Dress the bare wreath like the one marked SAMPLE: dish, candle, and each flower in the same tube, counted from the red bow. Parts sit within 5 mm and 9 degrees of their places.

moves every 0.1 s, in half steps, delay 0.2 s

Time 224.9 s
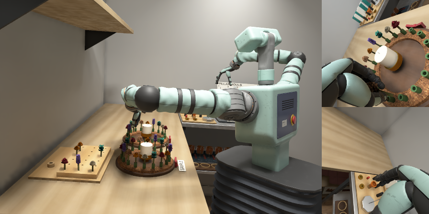C511 R602537656500600500429500570081t513490603i518589604m503590605e687493610 L473589561485598511473507404004t513469604i520452605m505453605e492537465

L497520503
L500516500
L502514499
L501512496
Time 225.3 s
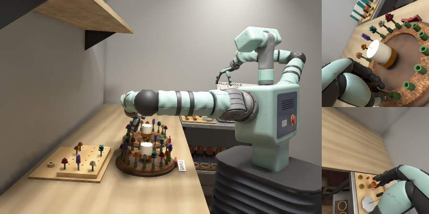C511 R602537656500600500429500570081t513490603i518589604m503590605e687493610 L473596562485598511473507404004t513469604i520452605m505453605e492541466

L501508496
hold
hold
hold
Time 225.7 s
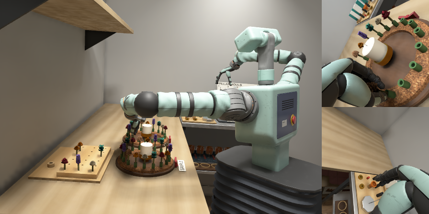C511 R602537656500600500429500570081t513490603i518589604m503590605e687493610 L473599562485598511473507404004t513469604i520452605m505453605e492542466

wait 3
L501498496
hold
L502496499
hold
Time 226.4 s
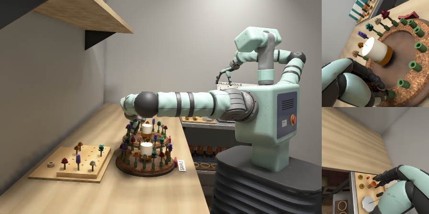C511 R602537656500600500429500570081t513490603i518589604m503590605e687493610 L473599561485598511473507404004t513469604i520452605m505453605e492542466

hold
hold
Lt500503500i500497500m500497500
L500496498t500509500i500491500m500491500
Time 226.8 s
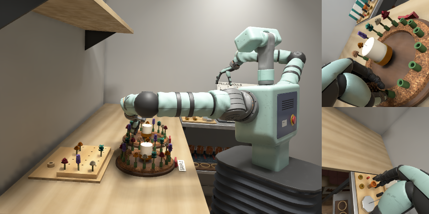C511 R602537656500600500429500570081t513490603i518589604m503590605e687493610 L473599561485598511473507404004t513469604i520452605m505453605e492542466

L500494498t500512500i500488500m500488500
L502494499
L502494499
L502492499
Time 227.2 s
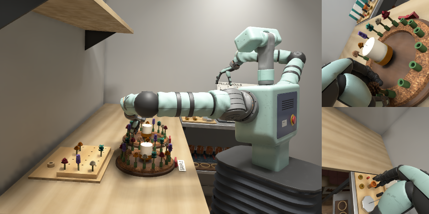C511 R602537656500600500429500570081t513490603i518589604m503590605e687493610 L473598561485598511473507404022t513478604i520443605m505443605e492542466

L502480499
L500464498e500480500
L500446498e500472500
L499436496
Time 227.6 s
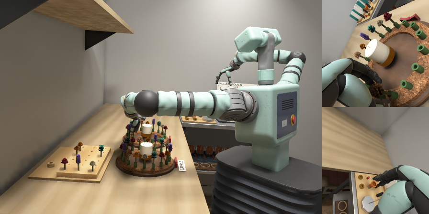C511 R602537656500600500429500570081t513490603i518589604m503590605e687493610 L473596561485598511473506404029t513481604i520440605m505440605e492541466

L486442482500492500500
L467456467500484500500
L446472450500476500500
L433482437500470500500
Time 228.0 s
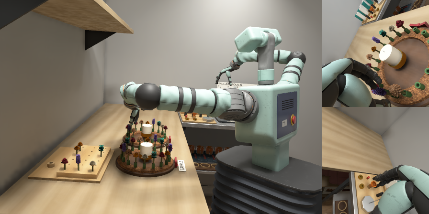C511 R602537656500600500429500570081t513490603i518589604m503590605e687493610 L470584559484598510477507403029t513481604i520440605m505440605e492535464

L428490431500468500500
L426496431502468500500
L426498431500468500500
L428496431500466500500
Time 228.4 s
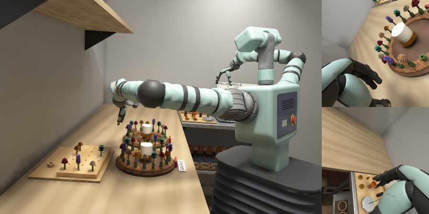C511 R602537656500600500429500570081t513490603i518589604m503590605e687493610 L455581545483598507499507400029t513481604i520440605m505440605e495531456

L428498431500466500500
L428498431500468502500e506494491
L428504431500468502500e503496497
L430514434500468502500
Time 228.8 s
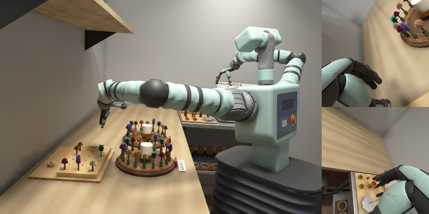C511 R602537656500600500429500570081t513490603i518589604m503590605e687493610 L438581530482598503524507403029t513481604i520440605m505440605e497530451

L441532445500472502500
L456546459498478501500
L477546478498488501500
L492536492500496502500
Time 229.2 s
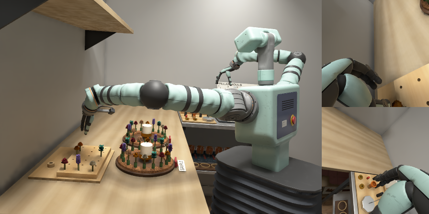C511 R602537656500600500429500570081t513490603i518589604m503590605e687494610 L424587517482598499545507411029t513481604i520440605m505440605e497531451

L500518498
hold
hold
hold
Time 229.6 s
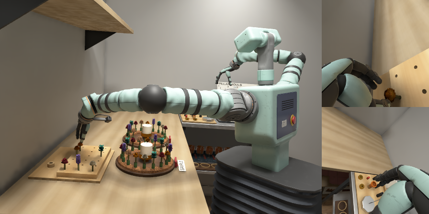C511 R602537656500600500429500570081t513490603i518589604m503590605e687494610 L421594515481598498548507413029t513481604i520440605m505440605e496535452

hold
hold
L501496502
hold
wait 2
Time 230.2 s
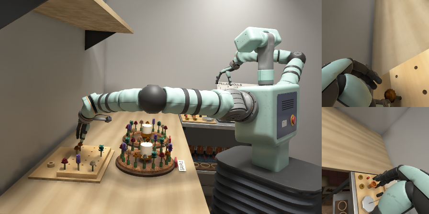C511 R602537656500600500429500570081t513490603i518589604m503590605e687494610 L421593515481598498548507413029t513481604i520440605m505440605e496535452

L502508499
L503522497
L503532497
L502538499
L502530499
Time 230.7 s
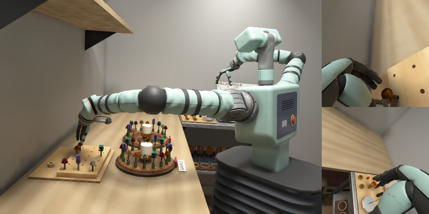C511 R602537656500600500429500570081t513490603i518589604m503590605e687494610 L421596515481598498548507413029t513481604i520440605m505440605e496536452

L502520499
L502508499
L502500499
hold
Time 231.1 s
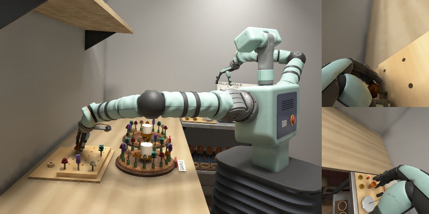C511 R602537656500600500429500570081t513490603i518589604m503590605e687494610 L421603515481598498548507413029t513481604i520440605m505440605e496540453

hold
Lt500495500i500504500m500505500
hold
Lt500495500i500504500m500505500
Lt500496500i500505500m500505500
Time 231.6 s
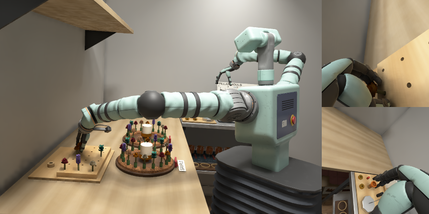C511 R602537656500600500429500570081t513490603i518589604m503590605e687494610 L421604514481598498548507413024t513479604i520442605m505442605e496540453

Lt500497500m500505500
Lt500497500i500505500m500505500
Lt500496500i500505500m500505500
Lt500496500i500505500
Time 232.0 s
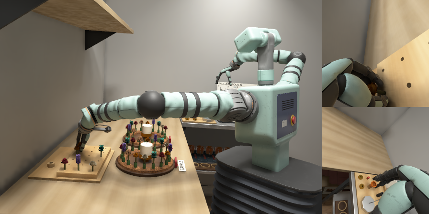C511 R602537656500600500429500570081t513490603i518589604m503590605e687494610 L421604514481598498548507413014t513475604i520447605m505449605e496540453

Lt500496500
Lt500498499m500502499
Lt500498499
Lt499500500
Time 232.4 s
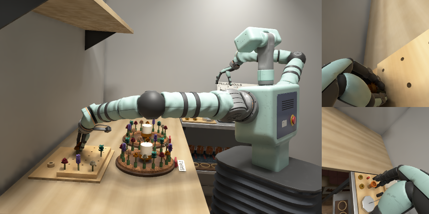C511 R602537656500600500429500570081t513490603i518589604m503590605e687494610 L421604514481598498548507413005t513470604i520452605m505453605e496540453

L502490499t500499500i500501500
L502476499t500499500
L502456500
L502434500
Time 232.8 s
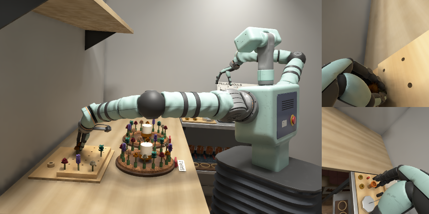C511 R602537656500600500429500570081t513490603i518589604m503590605e687494610 L421603514481598498548507413003t513469604i520453605m505454605e496540453

L508418502
L516408510500504500500e506460493
L534414522500510500500e507460496
L557434538500516498500
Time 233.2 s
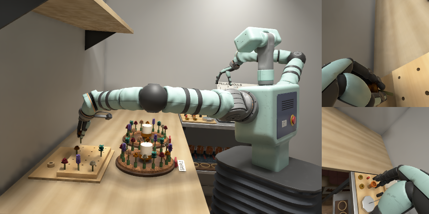C511 R602537656500600500429500570081t513490603i518589604m503590605e687494610 L422588515481598498548507412002t513469604i520454605m505454605e497534451

L572458550500520498500
L583478559500524500500
L588490562500526500500
L590496563500526498500
